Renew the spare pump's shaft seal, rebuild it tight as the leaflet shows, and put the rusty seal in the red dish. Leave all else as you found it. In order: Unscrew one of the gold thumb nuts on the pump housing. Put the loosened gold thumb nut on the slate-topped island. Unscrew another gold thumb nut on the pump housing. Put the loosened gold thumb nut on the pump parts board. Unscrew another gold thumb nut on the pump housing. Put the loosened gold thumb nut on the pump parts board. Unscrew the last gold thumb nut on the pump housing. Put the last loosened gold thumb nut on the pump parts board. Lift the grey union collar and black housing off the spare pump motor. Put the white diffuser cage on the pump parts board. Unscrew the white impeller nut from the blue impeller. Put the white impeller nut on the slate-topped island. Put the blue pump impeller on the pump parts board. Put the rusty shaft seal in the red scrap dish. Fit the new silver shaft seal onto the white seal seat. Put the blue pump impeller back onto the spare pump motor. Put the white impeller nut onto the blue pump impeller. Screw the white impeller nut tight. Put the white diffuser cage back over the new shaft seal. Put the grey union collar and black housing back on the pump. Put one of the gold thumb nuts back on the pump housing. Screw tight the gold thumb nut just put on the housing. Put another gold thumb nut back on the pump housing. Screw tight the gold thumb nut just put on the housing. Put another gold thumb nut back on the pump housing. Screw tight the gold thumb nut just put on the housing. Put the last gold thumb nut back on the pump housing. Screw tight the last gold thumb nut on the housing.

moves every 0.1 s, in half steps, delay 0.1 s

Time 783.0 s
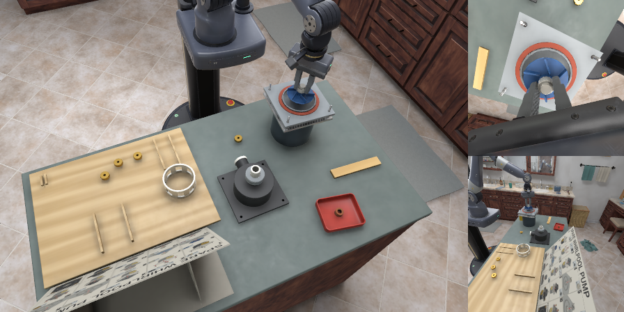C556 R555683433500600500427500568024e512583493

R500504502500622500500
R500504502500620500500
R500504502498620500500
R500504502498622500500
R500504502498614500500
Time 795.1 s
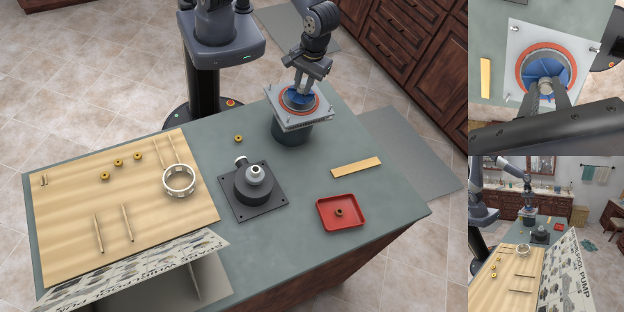C556 R555684433500600500430500571023e512583492

R500502502500540500500
R500502502500512500500
hold
hold
R500502502500534500500
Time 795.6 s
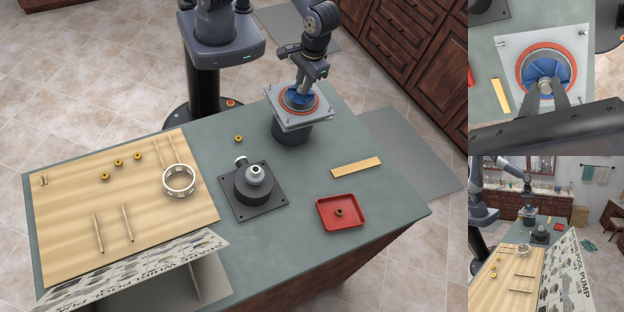C556 R555684433500600500451500587022e512583493

R500502502500566500500
R500502502500578500500
R498502502500576500500
R498502502500552500500
hold
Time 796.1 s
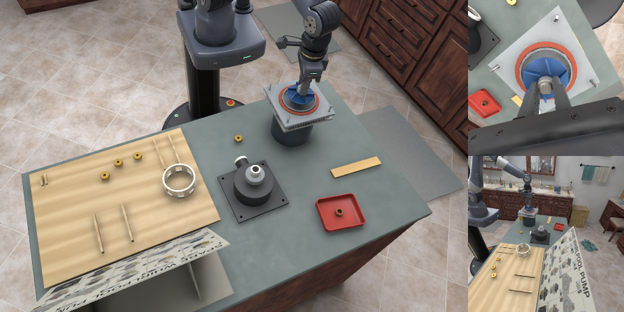C556 R555684433500600500503500600023e512583492

R498500502500508500500
hold
hold
hold
R498498502500502498519
hold
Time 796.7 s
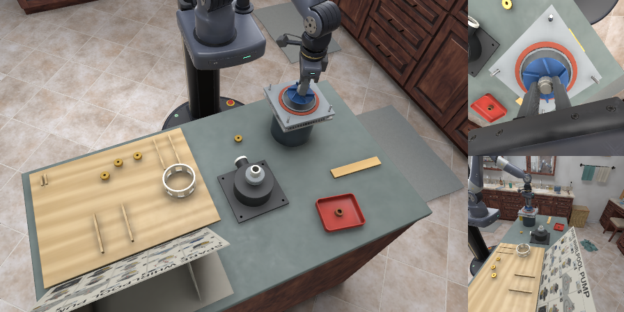C556 R555684433500600500507500600024e512583492

hold
hold
hold
hold
R498478502
R494454499
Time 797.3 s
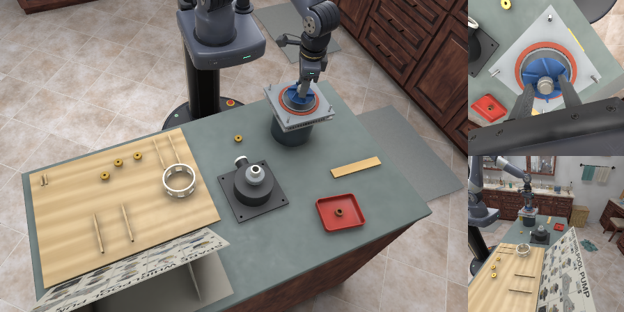C556 R555684433500600500508500600042e512583493

R478436490500490500500
R454436475500480500540
R421458455500470500540
R395490440500462500540
R385520431500456502540
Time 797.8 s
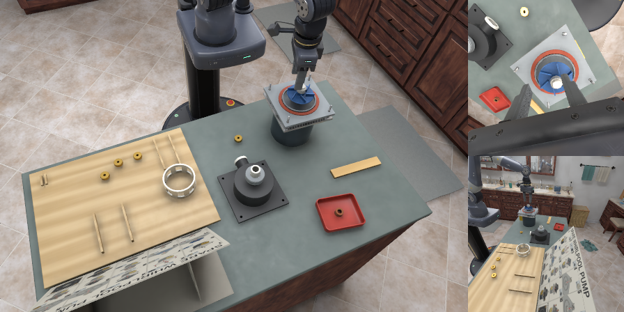C556 R543670425501600500491500600060e504580494

R385540431500450502540
R390554435500442500536
R392562437500436500500
R394568437498434502500
R396570438498434502500
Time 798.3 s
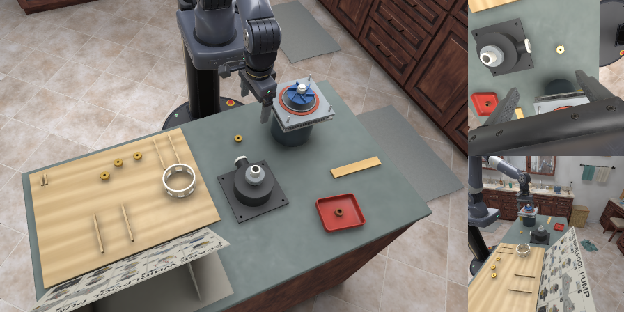C556 R516681408501600501448500585101e498585482

R397570440500436500500
R395572440500438500500
R394572437498444502500
R399568440498450502500
R401564443498458502500
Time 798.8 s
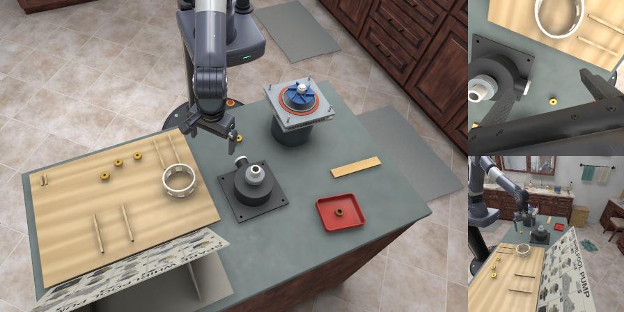C556 R485702389500600500408500538110e485602460

R408556446498466500500
R432542459500476500500
R452530473500484502500
R478512488
R493502497
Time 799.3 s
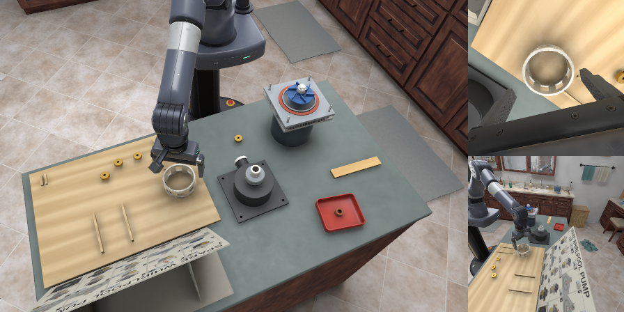C556 R467715378500600501401500515110e476614451

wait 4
R502498502
hold
R502498502
hold
hold
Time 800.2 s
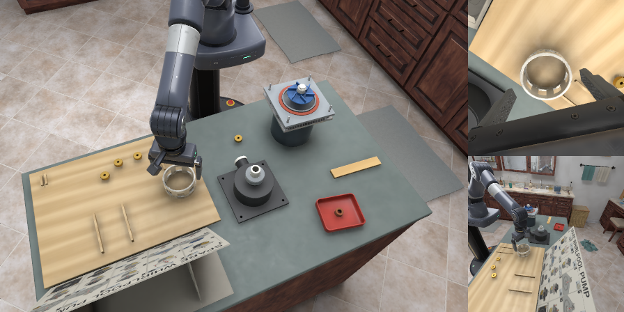C556 R467715378500600500401500515110e477614451

hold
R500518502
R500540502
R500548502
R500540502
R500524502
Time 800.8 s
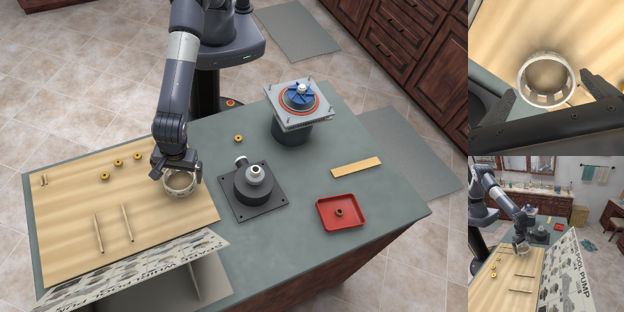C556 R467722378500600500401500515110e476618449

hold
hold
R499498504500498500495
hold
R500498502500500500495
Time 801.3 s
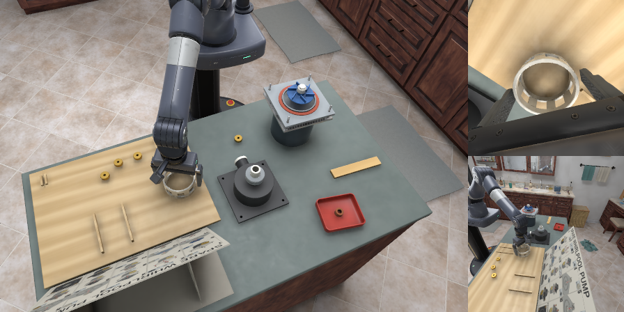C556 R467725378500600500401500514105e476619448

hold
R502498502500500500495
hold
R500498502498500500495
hold
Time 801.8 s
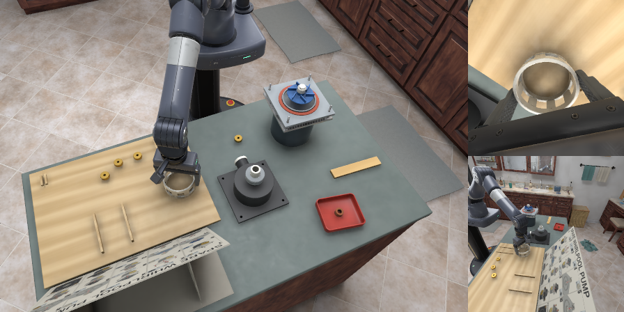C556 R467725378500600500401500514094e476619448

R500498502500500500495
hold
R500498502500500500495
R500498502
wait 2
R504474499500496500500
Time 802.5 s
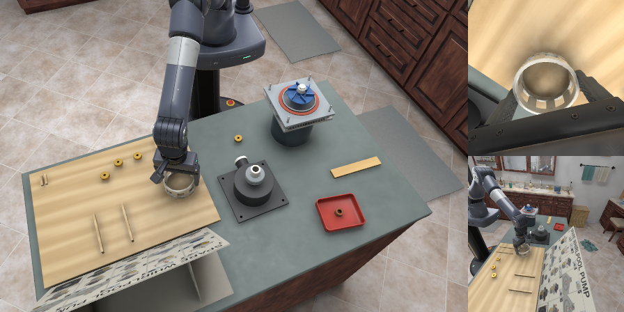C556 R467725378500600500401500514094e476619448

R513448498500492500500
R536422501500484500500
R561408510500476500500
R581402525500468500500
R590406541500464500500
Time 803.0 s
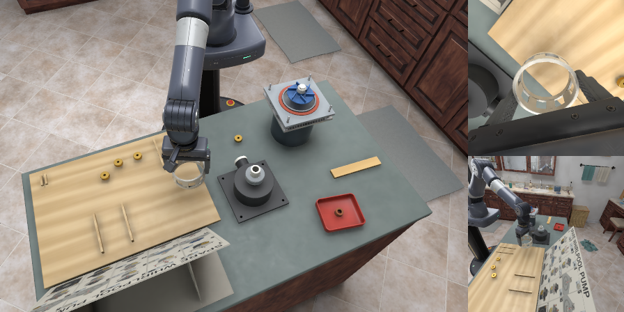C556 R479705380500600500400500496094e483608455

R596408553500458500500
R595416559500454498500
R596420565502448498500
R595422569502444500500
R598426573500444500500
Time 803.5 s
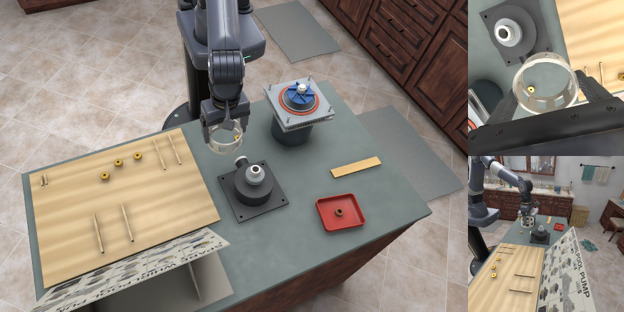C556 R502684394500600500410500457094e492593469

R598434575500446498500
R599440578502446498500
R603446580502448500500
R605458581500454500500
R607472581500460498500
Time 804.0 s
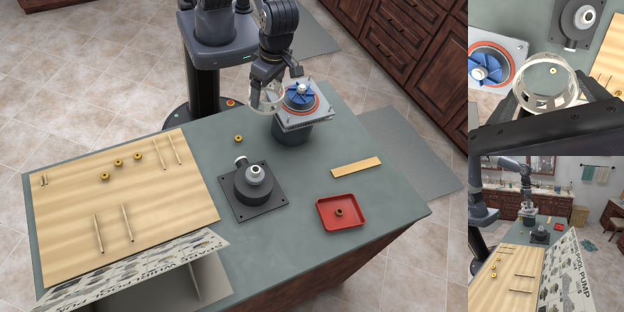C556 R529668414499600499441499419094e501582488

R604492575502466498500
R596508565502474500500
R576518549500480500500
R551518532500488498500
R524510515500494498500
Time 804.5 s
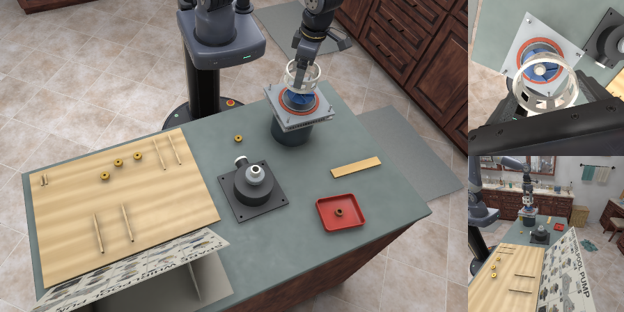C556 R554669432500600500465500406094e509580497

hold
R498500500
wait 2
R498498502
hold
R496498501
hold
